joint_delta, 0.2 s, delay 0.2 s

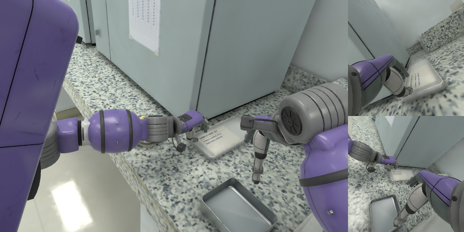R joints 37 95 37 116 93 -88 28, 444 -377 215, 0 0 -100, 100 0 0, 96, tips 15 -12 123, 21 106 124, 4 106 125, -13 107 122. L joints 123 -10 -94 54 33 -30 65, 690 -270 51, 39 -35 -85, -70 49 -53, 30, tips 15 -24 124, 21 -69 125, 5 -68 125, -12 -71 122. Torso joints 244. Camera 56 -228 576, 80 7 -59, 15 -99 8

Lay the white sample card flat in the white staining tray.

R500500500500500500500500 L563550534614553420486499t500500500i501500500m500499500r500501500
